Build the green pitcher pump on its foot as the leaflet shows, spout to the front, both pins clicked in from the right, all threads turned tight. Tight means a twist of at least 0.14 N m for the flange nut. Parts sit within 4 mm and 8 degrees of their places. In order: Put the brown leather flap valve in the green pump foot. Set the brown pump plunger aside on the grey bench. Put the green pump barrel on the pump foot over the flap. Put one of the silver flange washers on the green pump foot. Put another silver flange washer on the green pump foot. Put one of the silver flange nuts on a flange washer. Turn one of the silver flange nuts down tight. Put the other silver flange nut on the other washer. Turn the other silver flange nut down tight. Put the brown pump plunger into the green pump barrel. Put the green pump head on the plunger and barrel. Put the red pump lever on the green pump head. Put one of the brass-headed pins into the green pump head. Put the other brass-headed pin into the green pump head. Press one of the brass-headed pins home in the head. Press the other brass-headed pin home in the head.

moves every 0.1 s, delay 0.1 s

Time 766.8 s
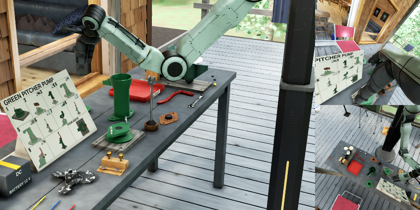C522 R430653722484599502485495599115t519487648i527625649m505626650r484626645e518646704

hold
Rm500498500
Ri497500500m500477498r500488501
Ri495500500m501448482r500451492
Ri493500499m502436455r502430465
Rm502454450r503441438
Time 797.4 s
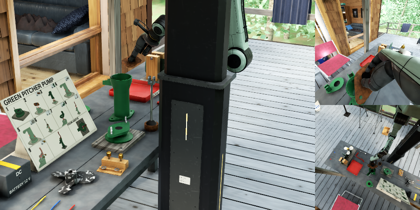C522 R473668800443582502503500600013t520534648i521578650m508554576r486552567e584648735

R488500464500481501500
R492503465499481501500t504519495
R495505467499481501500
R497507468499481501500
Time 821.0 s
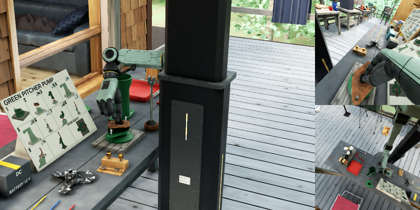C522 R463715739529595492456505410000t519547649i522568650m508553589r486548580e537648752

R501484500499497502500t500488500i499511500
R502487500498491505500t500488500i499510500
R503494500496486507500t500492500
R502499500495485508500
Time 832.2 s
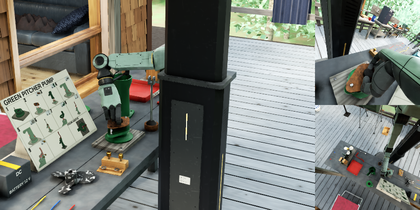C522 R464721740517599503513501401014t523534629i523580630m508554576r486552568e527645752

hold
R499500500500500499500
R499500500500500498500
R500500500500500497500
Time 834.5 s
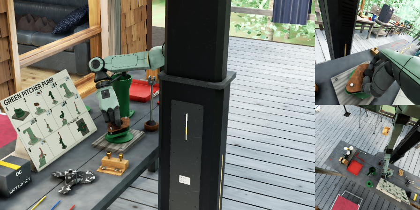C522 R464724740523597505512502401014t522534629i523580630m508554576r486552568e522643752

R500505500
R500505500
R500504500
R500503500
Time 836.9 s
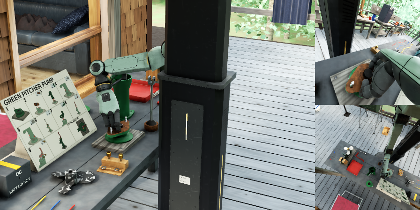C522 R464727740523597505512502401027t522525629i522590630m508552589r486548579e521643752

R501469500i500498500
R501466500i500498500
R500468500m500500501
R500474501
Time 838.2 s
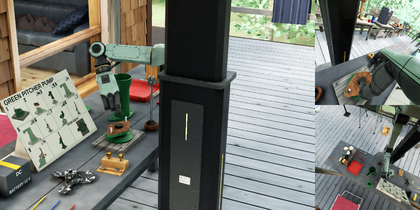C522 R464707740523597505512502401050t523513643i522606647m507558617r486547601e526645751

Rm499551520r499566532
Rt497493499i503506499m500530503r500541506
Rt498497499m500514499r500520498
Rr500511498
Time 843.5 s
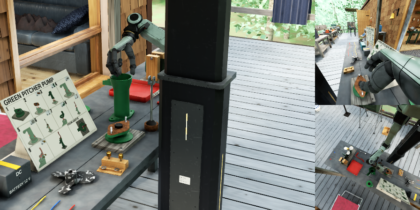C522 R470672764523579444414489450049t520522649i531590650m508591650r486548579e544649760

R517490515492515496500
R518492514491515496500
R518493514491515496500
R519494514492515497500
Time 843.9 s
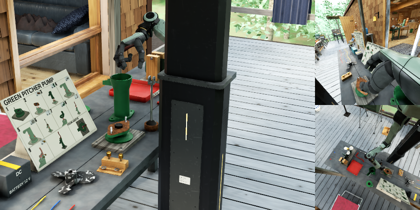C522 R477667771512571430404490473050t519522648i531591650m508591650r486548580e551650757

R520496514492515497500
R521498514491515497500
R522502515490515497500
R523506515490514498500
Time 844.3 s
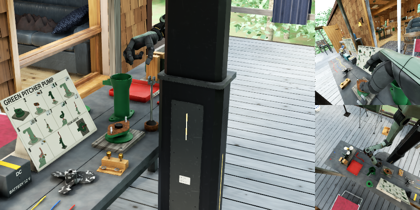C522 R487664778494559419400493502050t519522648i531591650m508591650r486548580e558651750

R525512515490514498500
R526516515491513498500
R524519513492511498500
R520521510494508499500
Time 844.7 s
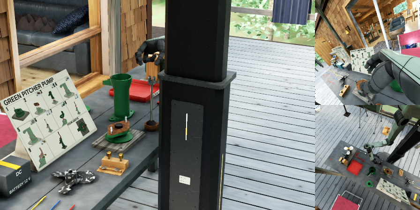C522 R496668784479548415403497523050t519522648i531591650m508591650r486548580e560651746

R516520507496505499500
R511517505498502499500
R505510503
hold
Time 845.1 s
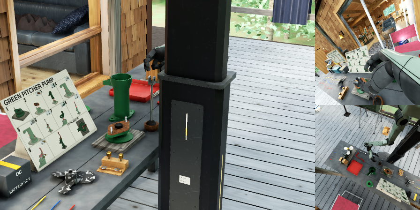C522 R503676788471541414405500532050t519522648i531591650m508591650r486548580e561651745

hold
hold
R501500500500501500500
hold
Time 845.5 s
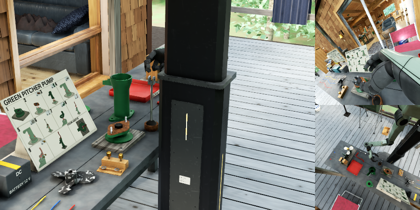C522 R503677788471542414405500532050t519522648i531591650m508591650r486548580e560651745

R500500500500500500500
hold
hold
R498503491
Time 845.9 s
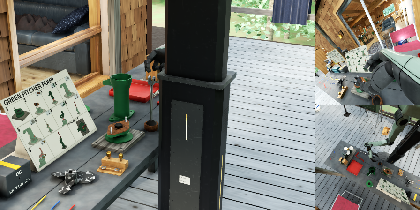C522 R503677788471542414405500532050t519522648i531591650m508591650r486548580e560651745

R495507482500499500500
R494510477500498499500
R494510476
R494509480501500500500
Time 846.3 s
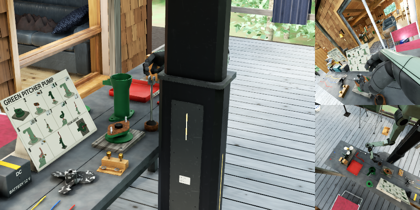C522 R502680781472542413405500530050t519522648i531591650m508591650r486548580e561651740

R495508484
R496506488
R498504491
R499502495
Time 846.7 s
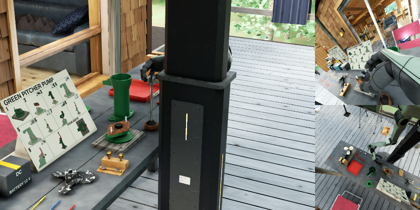C522 R499683774473543414405500530050t519522648i531591650m508591650r486548580e563650733

hold
hold
hold
Rt500503500i500496500m500496500
Rt500505500i500495500m500494500
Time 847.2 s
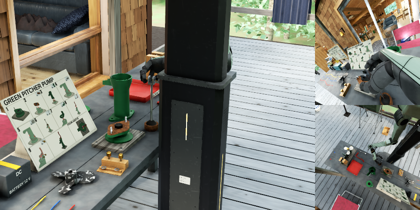C522 R499684772472543414405500530049t520522649i531590650m508590650r486548580e563650732

Ri500495500
Rt500504500i500495500m500494500
Rt500504500i500495500m500494500
Ri500495500m500494500
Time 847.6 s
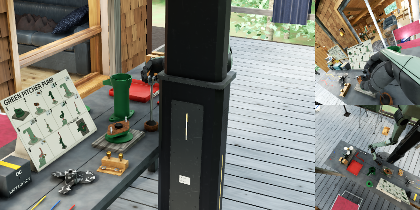C522 R499684772472543414405500530036t520527649i531583650m508582650r486548580e563650732

Rt500504500i500495500m500494500
Rt500504500i500495500m500499500
Rt500504500i500494500
Rt500504500i500494500
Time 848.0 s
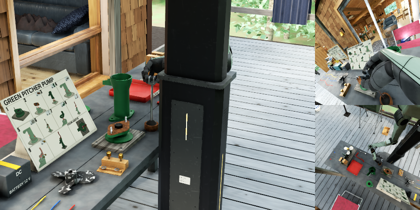C522 R499684772472543414405500530028t520531649i531578650m508579650r486548580e563650732

Rt500504500i500500499
Rt500506499i500496499m500496499
Rt501518495i499490497m500490496r500500497
Rt503528490i497482495m499485494r500500496
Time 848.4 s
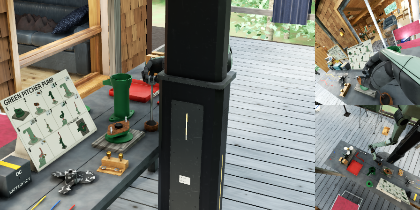C522 R499684772472543414405500531022t520535649i531576650m508577650r486548579e563650732

Rt503531488i497481493m499485493
Rt503532488i497480493m499484494r500500497
Rr500500497
Rm500485494r500500497
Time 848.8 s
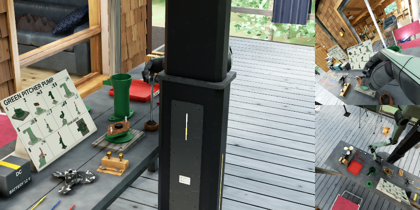C522 R499684772472542414405500531020t519536648i531575650m508576649r486549574e563650732

Rt504532488r500501497
R500495500r500501497
R500487500
R501484507500502500500r500501497
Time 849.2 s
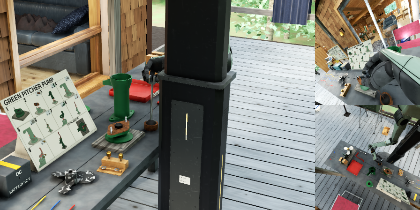C522 R499682772473543414405500530020t519535648i531575650m509576650r486549571e564650732

R502486520500507500500
R504491531500512501500
R506497539500515501500r500502498
R507499542500516500500
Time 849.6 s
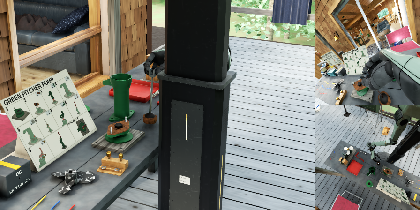C522 R500678783461543418410500543020t519535648i531574650m509576650r486550568e562650733

R508499544500517500500
R510500542500517500500
R511500540500516500500t506532487
R511500537500515500500
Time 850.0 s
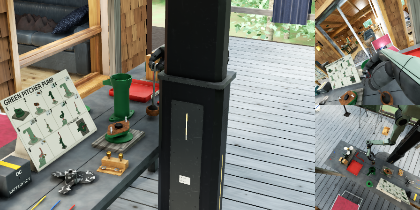C522 R503678802442542431424500565020t518535648i531574650m509576650r486552567e560651738

R510500533500513500500
R509500529501511500500
R509500524501509500500
R506504515500507499500
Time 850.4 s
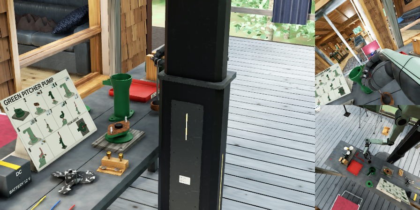C522 R506678817429542443437500578020t519536648i531575650m509576650r486552567e560651742

R503509506
R501509501
R500504500
Rt506532488
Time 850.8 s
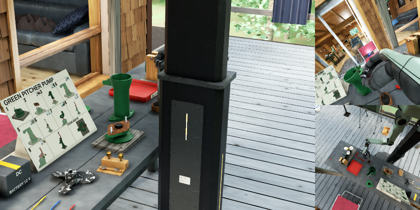C522 R507682820427542446441501580020t519536648i531575650m509576650r486552567e560651743

hold
hold
hold
hold
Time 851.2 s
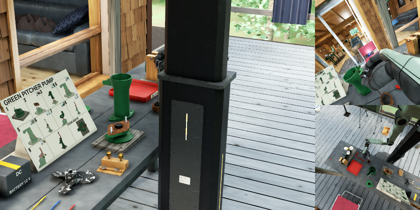C522 R507682820427543446441501580020t520535648i531575650m509576650r486552567e560651743

hold
R500502500499502501500
R500505501498504500500
R500505501498504500500
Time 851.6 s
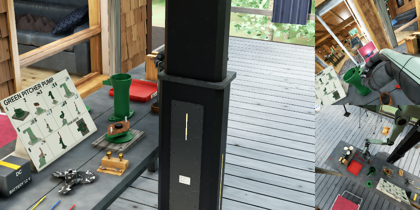C522 R507683821426542447442501582020t520535648i531575650m509576650r486552567e560651743

R500504500499503500500
hold
hold
R500501499t505525492i498486495m499489495
Rt502509498i499495499m500496499
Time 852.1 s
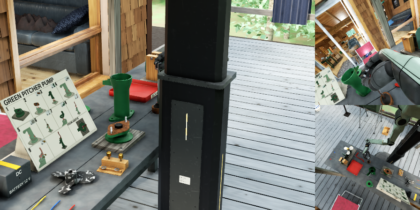C522 R507684821424541449445503584020t520535648i531575650m509576650r486552567e560651741

Rt499500500i500501500m500501500
Rt499500500
Rt500500499i500501500m500501500
Rt500499500
Rt500497500i500502500m500503500
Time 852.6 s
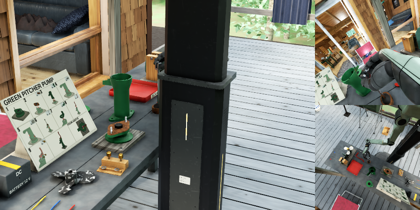C522 R507684821424541449445503584026t520533648i532577651m509578650r486552567e560651741

R500500500t500494500i499508499m500507500r500498504
Rt500491500i499512499m499510500r500497507
Rt500491500i499512499m499509500r500497509
Rt500495500i500506500r500498507
Rm500502500r500499505
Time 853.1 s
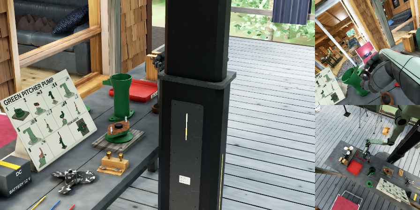C522 R507684821424541449445503584047t520523648i530590649m508589650r486549575e560651741

Rr500500503
Ri500499500
Rr500500501
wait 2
Rt500499501i500502501
Rt499492502i500510502m500506501r500499506
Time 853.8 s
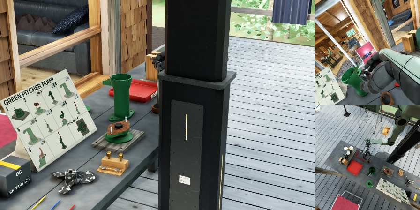C522 R507684821424541449445503584048t520522648i531590650m508590650r487548579e560651741

Rt499479502i498518502m499518502r499503531
Rt500471499i497528499m498524501r497534560
Rt501475498i497525498m497524500r497567557
Rt501484497m498519498r499567532
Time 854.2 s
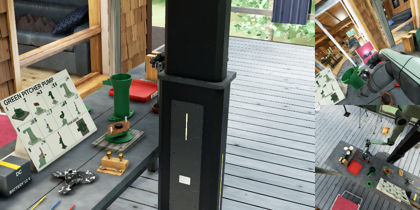C522 R507684821424541449445503584095t519498650i528615651m507610652r485563630e560651741

Rm499512498r500546506
Rr500520498
hold
Rr500503499
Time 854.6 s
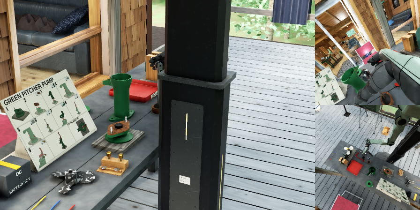C522 R507684821424541449445503584115t520487647i527624650m505626650r484624646e560651741

R505495503
R514486509
R518476516500501499500
R517469523499502499500
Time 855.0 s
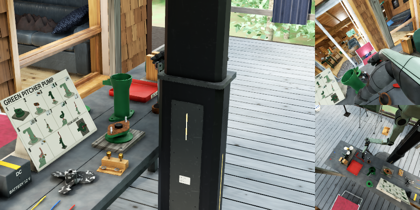C522 R511680824424541450446503584115t520487647i527624650m505626650r484626645e560651743

R507467526499506498500
R490467525499512496500
R477468518499515495500
R471471509499517495500
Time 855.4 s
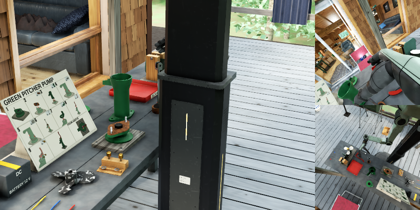C522 R509664836420546461460507591115t520487647i527624650m505626650r484626645e561651746

R471475502499517495500
R472478497500516496500
R474481495501516496500
R476483494500515497500
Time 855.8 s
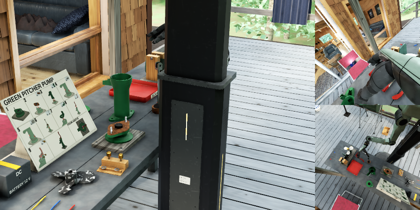C522 R497654836417552482485510598115t520487647i527624650m505626650r484626645e562651735

R478486493500513497500
R481488492501511497500
R483490491501510498500
R484492492501509498500
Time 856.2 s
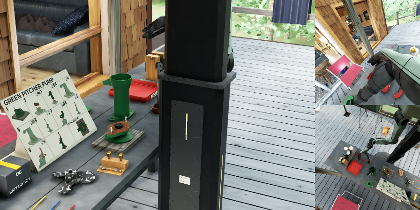C522 R489649834417556496501510600115t520487647i527624650m505626650r484626645e565650731

R485495492501509498500
R486496491501509499500
R486497490500508499500
R487497490500508498500
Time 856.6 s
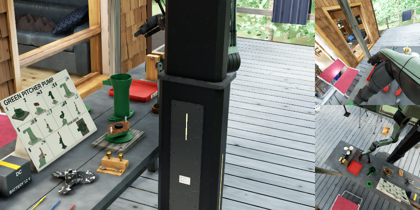C522 R482647831419558508516508598115t520487647i527624650m505626650r484626645e570649730

R487499490501508498500
R488501489501508498500
R488503488500508498500
R487505487500509498500
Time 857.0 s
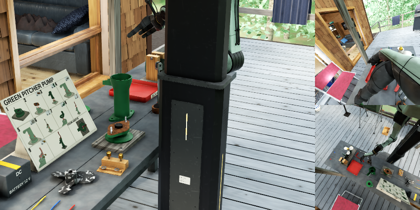C522 R477647826423560519529507595115t520487647i527624650m505626650r484626645e574649733

R487508484500509498500
R488512482501510498500
R489517479501511498500
R489522477500511498500
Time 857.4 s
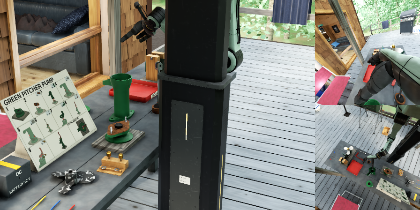C522 R472652818430562534546504589115t520487647i527624650m505626650r484626645e574650740

R491528475500510498500
R494535473500510498500
R499541473500509498500
R502545474500507498500
